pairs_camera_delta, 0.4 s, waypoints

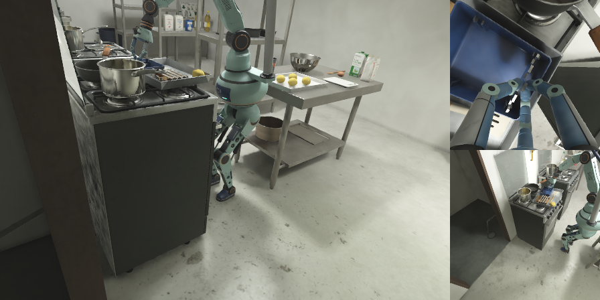R -447 -472 1422, -31 93 20, -71 -37 60, 4, tips 0 -13 147, 7 5 146, -7 5 146. Base. Camera 1314, 10 -87 -49

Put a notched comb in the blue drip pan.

position x=+0 y=+0 z=+0 grip=+10 thumb thumb_x=+0 thumb_y=-4 thumb_z=+0 index index_x=+5 index_y=+3 index_z=+0 middle middle_x=-5 middle_y=+3 middle_z=+0
